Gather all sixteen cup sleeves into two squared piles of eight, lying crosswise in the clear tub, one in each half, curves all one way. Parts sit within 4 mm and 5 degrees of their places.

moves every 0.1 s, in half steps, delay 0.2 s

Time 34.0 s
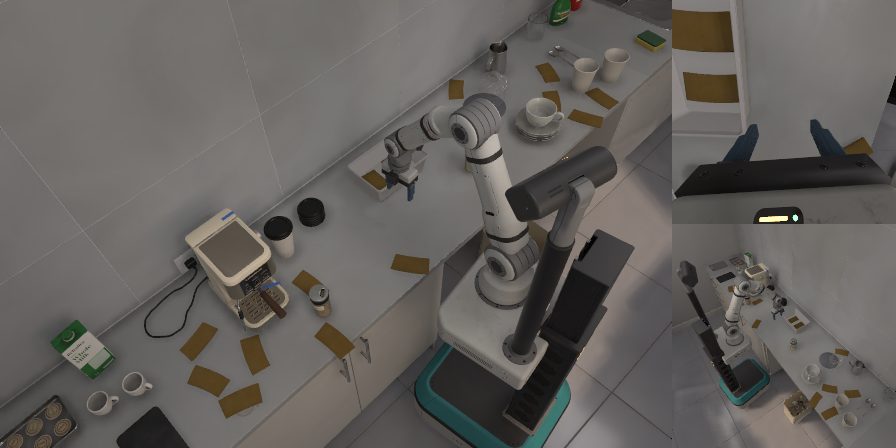C553 R515858542500600501584500445074e557734490

R498504433498420502500
R498504433498420500500
R498504433500418500500
R496504429500418500500
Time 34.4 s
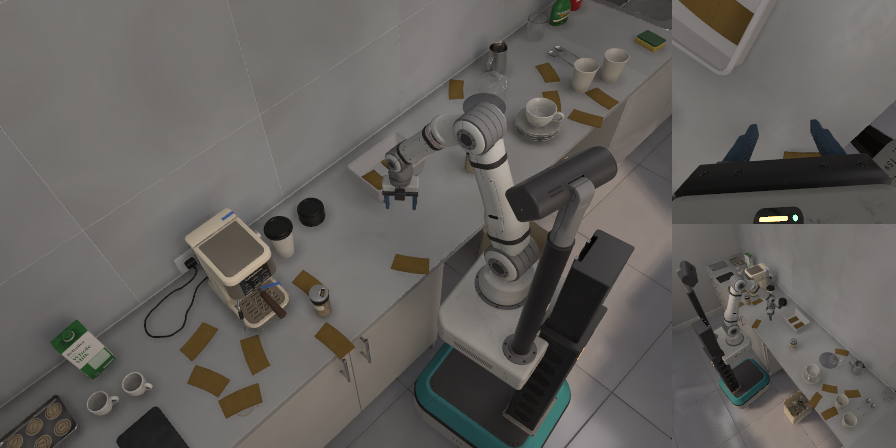C553 R514859528500600500600500502074e558731483

R498506427498420500500
R497508425498420500500
R497510419498420500500
R498514413500420500500
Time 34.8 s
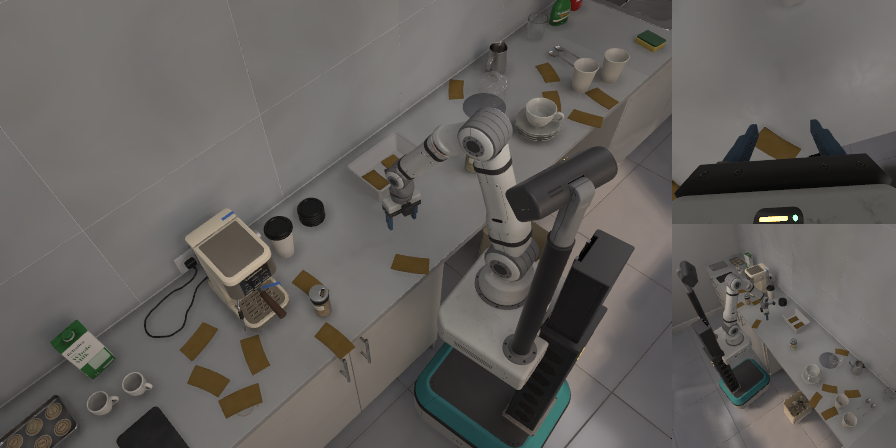C553 R514860512500600500582500558074e560729476

R498520411500424500500
R498528429498440502500
R497532453498458502500
R499528478498474500500
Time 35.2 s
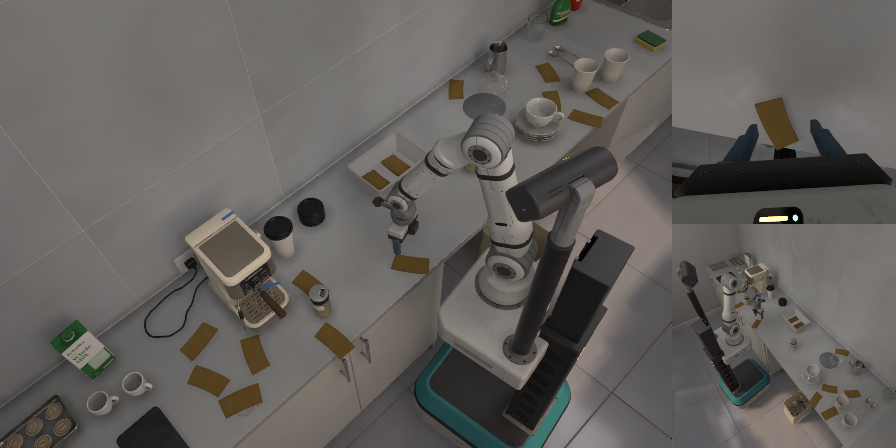C553 R514865495500600500541500591074e559728470

R499518492498486500500
R500508498
R502502500500500500500
hold
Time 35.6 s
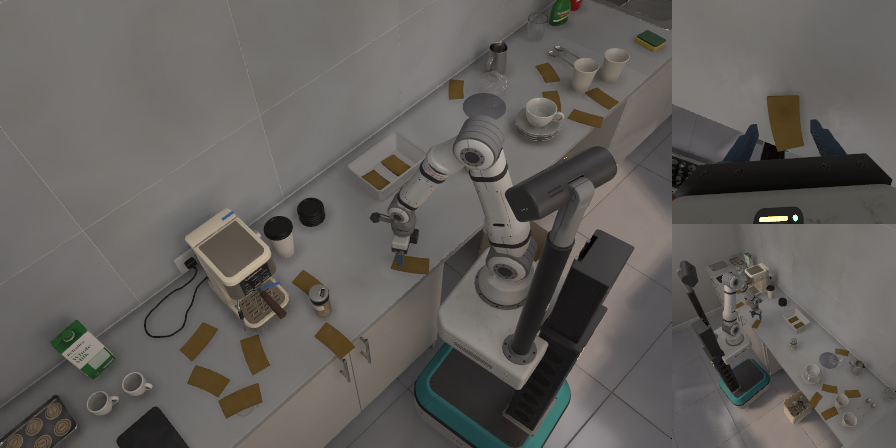C553 R513869492500600499529501596074e555730471

R500500500
R500504500
R500524500
R498546502
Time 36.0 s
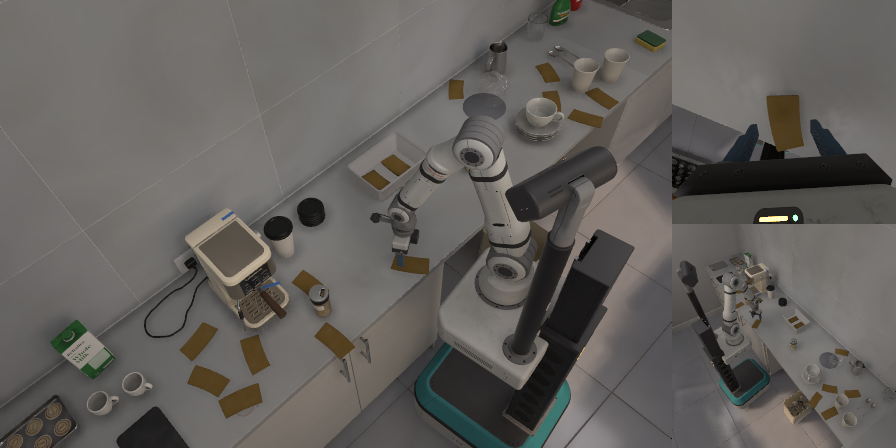C553 R514869492500600500529500596074e555730471

R498554502
R500550500
R502538500
R500526500502500500460
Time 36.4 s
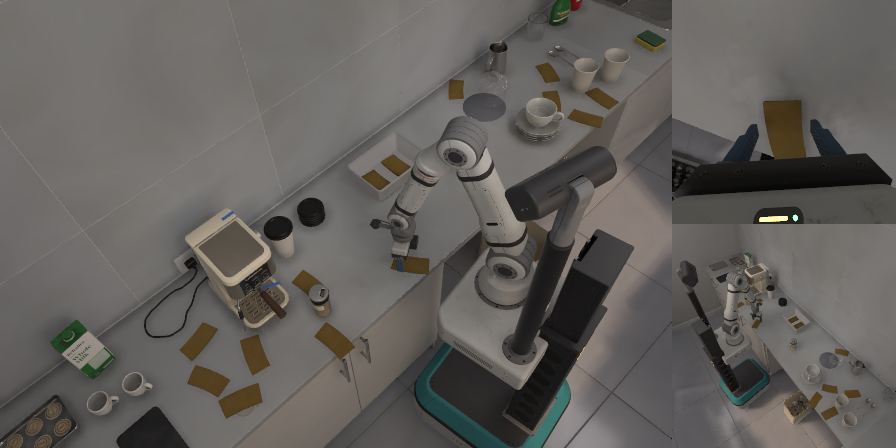C553 R513879492500600499529500596074e545734477

R498516500502500500460
R500510498500500500460
R502506502500500500460
R500506504500500500490
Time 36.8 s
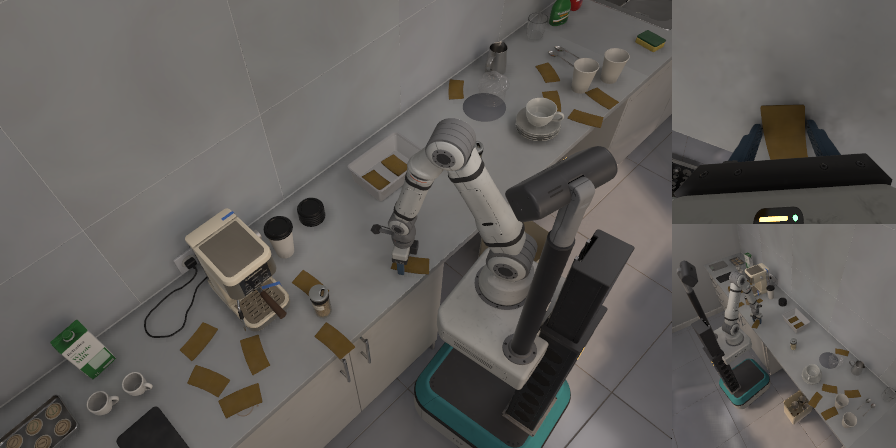C553 R513883492500600500529500596059e541736478

R500506502500500500490
R500506502500500500490
hold
hold
hold
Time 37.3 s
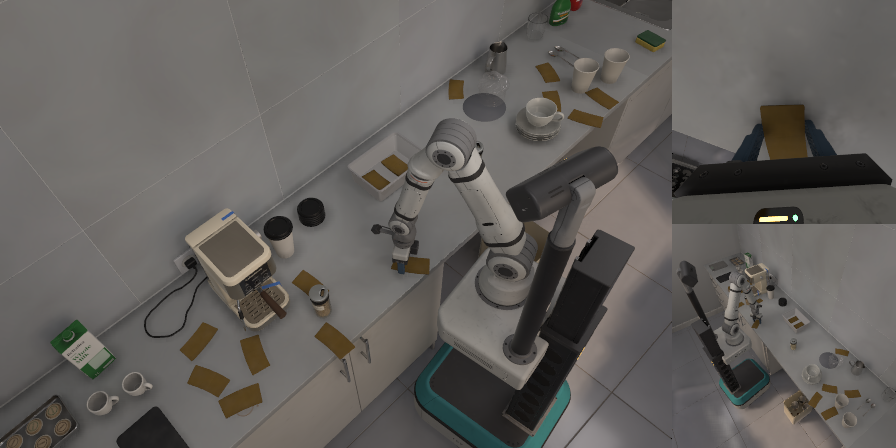C553 R513883492500600500529500596058e541737478

R500478502
R500448504
R498420518500504500500
R491410539500506500500
R484416571500510500500
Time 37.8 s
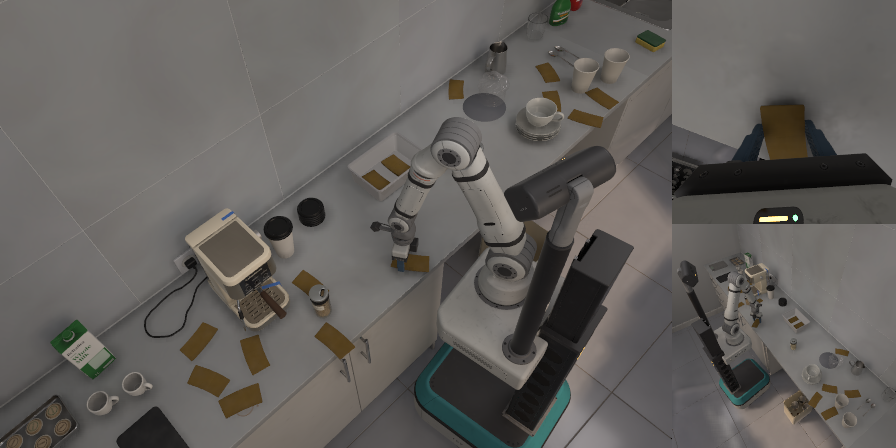C553 R513876493500600500529500596058e550732474

R479430594500516500500
R477448610500520498500
R476462618500520498500
R476472622500522500500
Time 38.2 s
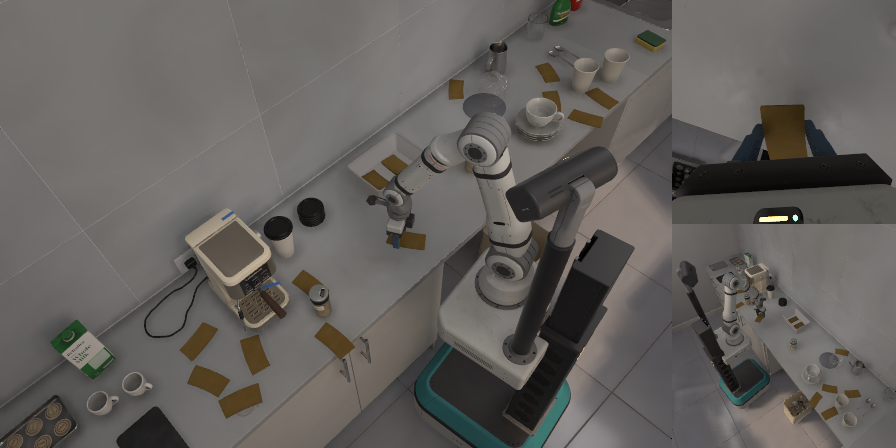C553 R510859508499600500538500593058e558729476

R476476622502524500500
R476476622502526500500
R474476622502526500500
R476478622500526500500
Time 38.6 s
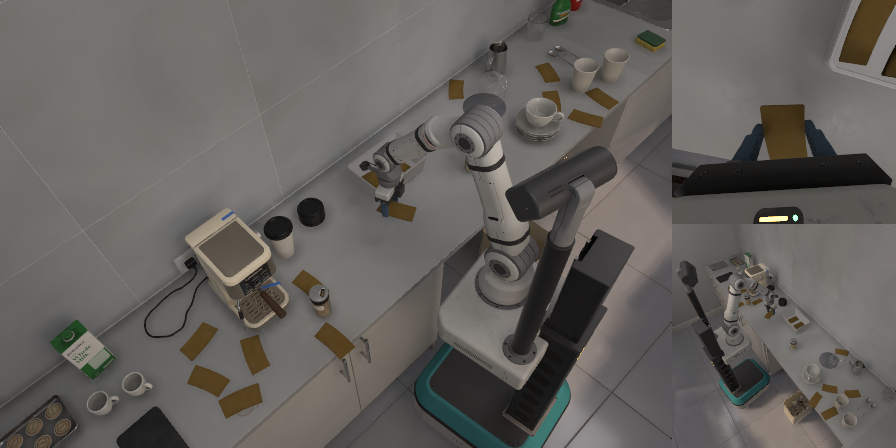C553 R504853534500600500552500585058e554734487

R476478622500524500500
R476484622502524500500
R474492620502522500500
R477514610502520500500
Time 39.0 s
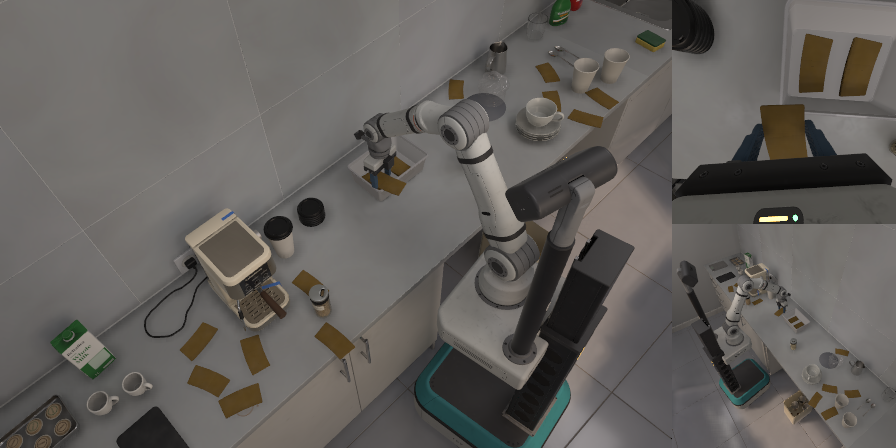C553 R499848560500600499567501574058e548742501

R481536594502516500500
R486566565502514500500
R492590535502512500500
R496608514
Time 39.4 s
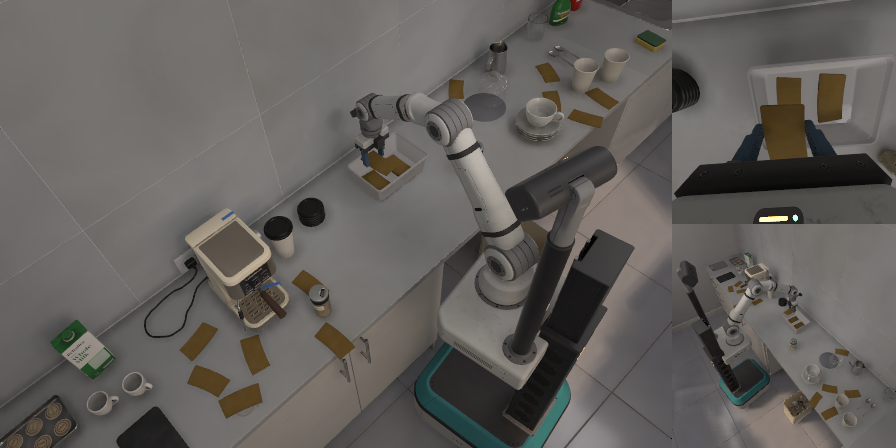C553 R494852581500600500577500564058e542754515

R500608504
R500586498
R500560498500500500500
R500534498
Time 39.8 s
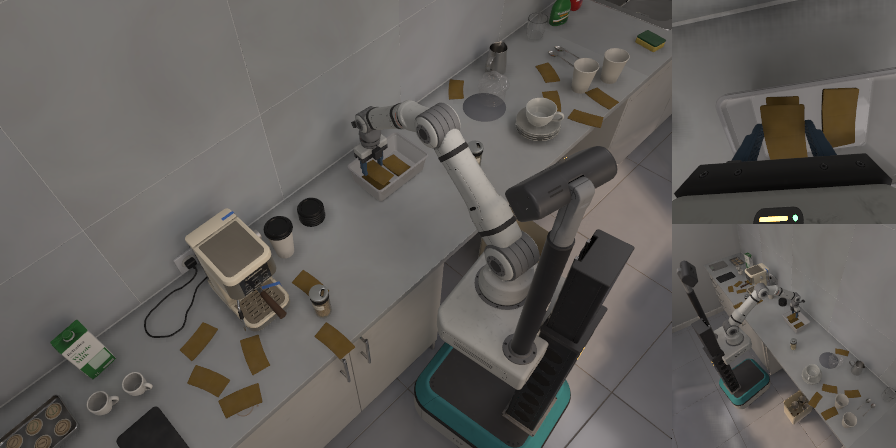C553 R493874585500600500579500561058e537764522

R500520498
R500508498
hold
hold
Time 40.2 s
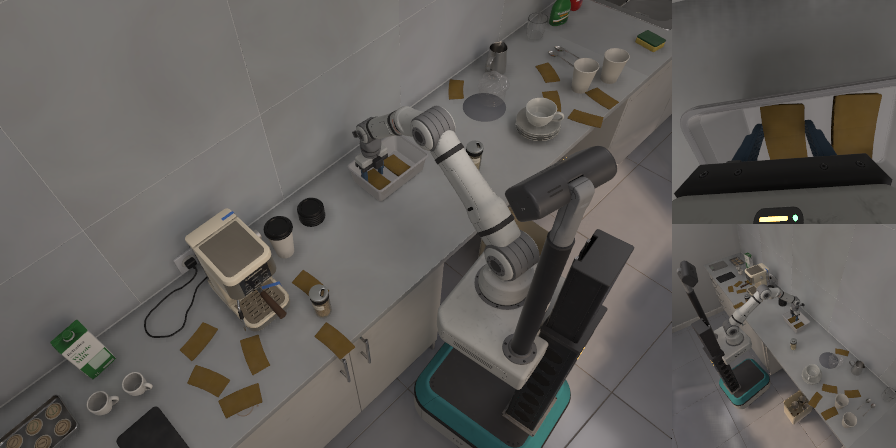C553 R493881584500600500579500561058e536767524

R502500500500500500510
R502500500500500500507
R500498500
hold
R500494500500500500507
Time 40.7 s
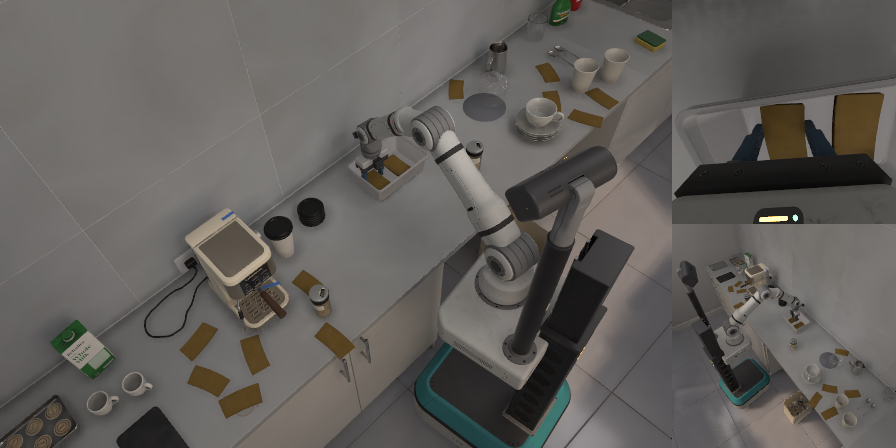C553 R493881584500600500579500561064e536767524

R500472500
R500444500
R498410496500498500500
R495392489500494500500
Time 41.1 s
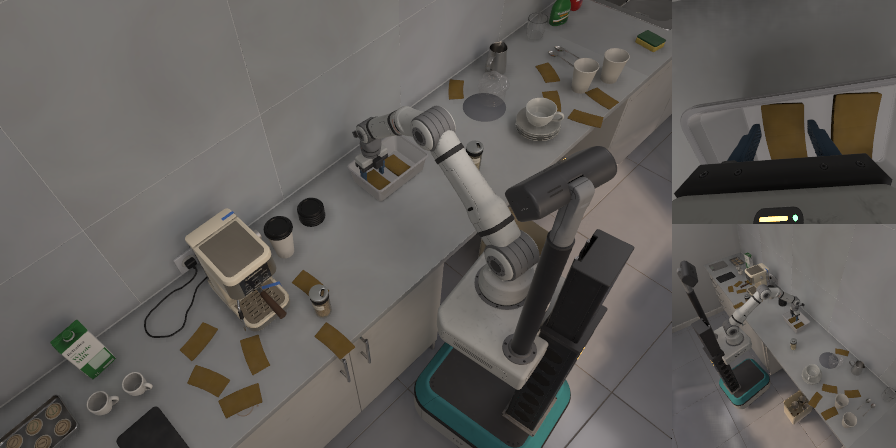C553 R493877585500600500579500561074e537764522

R484396468500478500500
R473420442500458500500
R457450416498440500500
R449472401498428500500
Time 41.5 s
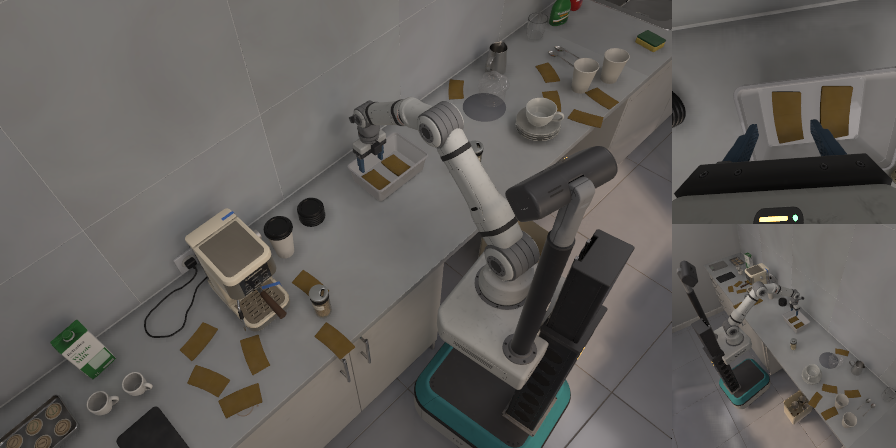C553 R491857580500600500572500569075e541753512

R448492397500420500500
R451504400500418500500
R455508406498418500500
R456508412498418500500
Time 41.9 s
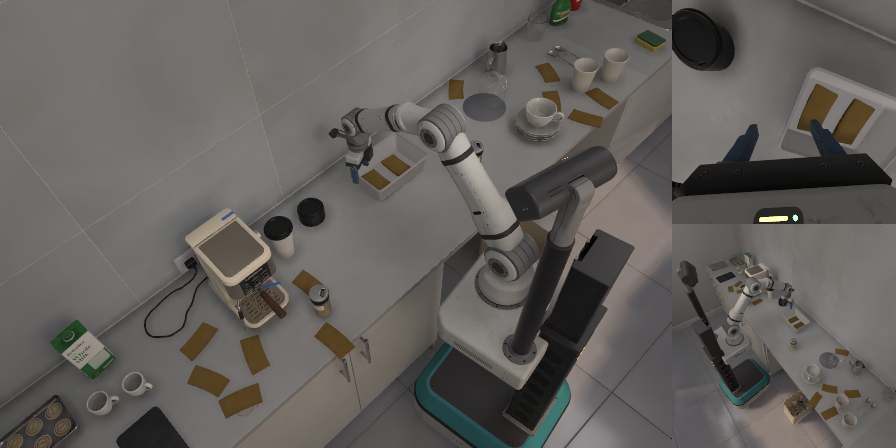C553 R481852559500600501526499596075e538747501

R458510414500418502500
R457510416500418502500
R459508417498418500500
R459508419498418500500
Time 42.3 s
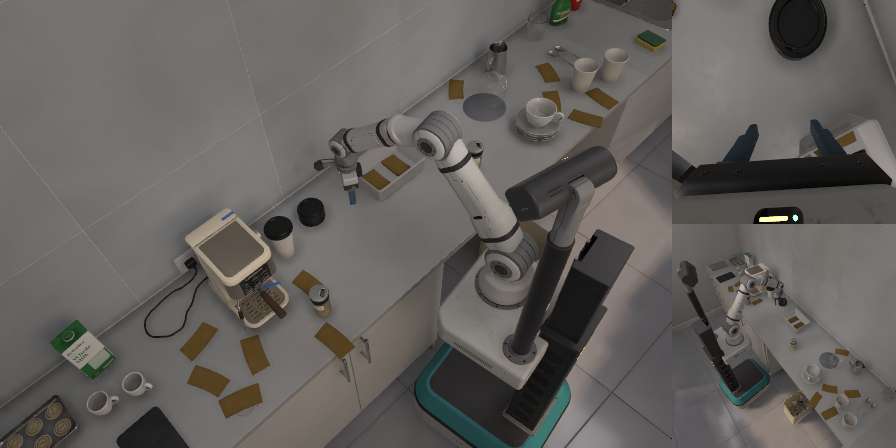C553 R472854541500600500467500594075e534745492

R459510419500418500500
R459508419500420502500
R459508417498420500500
R459508417498418500500
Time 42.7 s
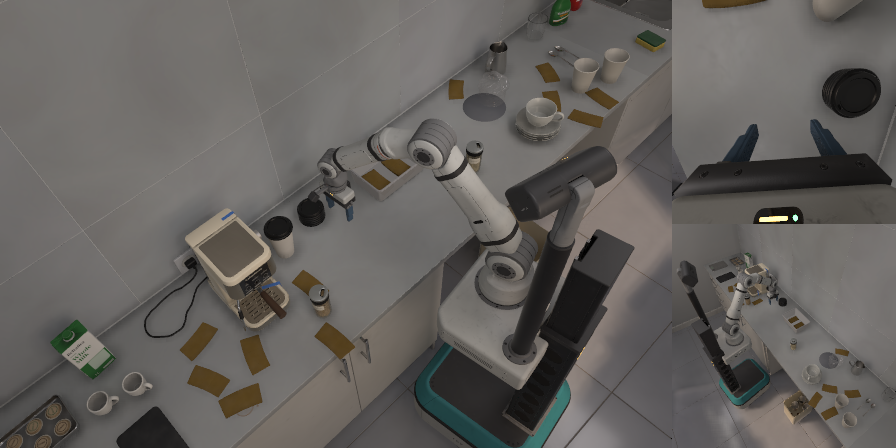C553 R463856523500600501419500559075e530745485

R458510414500418500500
R454510412500418502500
R453512406500418502500
R449514401498420500500
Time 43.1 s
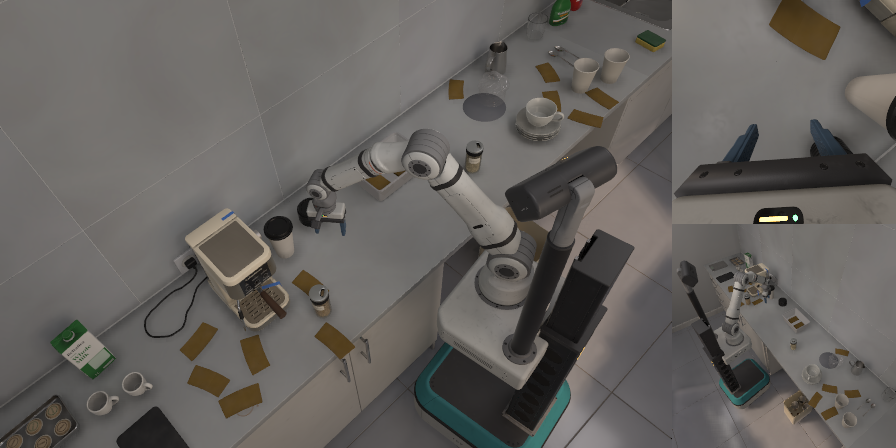C553 R455858505501600501400501503075e525746477

R448522395498424500500
R449528399498430502500
R463534423500448502500
R477534453500466502500
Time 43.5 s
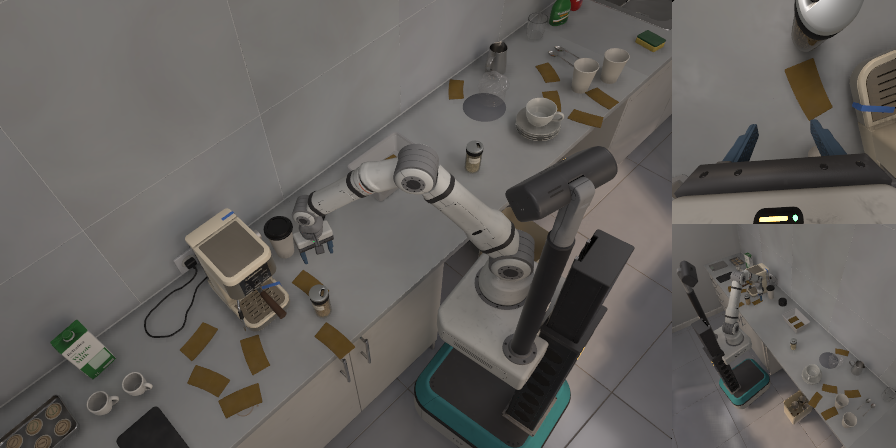C553 R444862484501600500415501448075e517750468

R490528479498482500500
R497518494498492500500
R500508498
R500502500
